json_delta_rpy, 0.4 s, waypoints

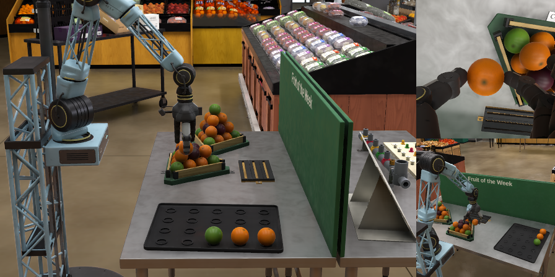R 514 -115 166, 0 -1 -100, -4 100 -1, 51, tips 0 -38 176, 30 94 176, 0 36 178, -30 103 173. Base. Camera 487 -2325 845, 5 96 -28, 100 -5 -1

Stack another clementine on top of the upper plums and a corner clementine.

{"arm": {"position": {"x": -0.2, "y": 127.9, "z": 17.3}, "rotation": {"roll": 0.5, "pitch": -0.1, "yaw": -3.9}, "grip": 0.24, "thumb": {"thumb_x": 0.0, "thumb_y": 6.1, "thumb_z": -1.1}, "index": {"index_x": 0.0, "index_y": -0.2, "index_z": 0.1}, "middle": {"middle_x": 0.0, "middle_y": -10.3, "middle_z": -2.3}, "ring": {"ring_x": 0.0, "ring_y": 5.3, "ring_z": -3.7}}, "base": {"forward": -0.1, "left": 0.0, "turn_left": 0.0}}
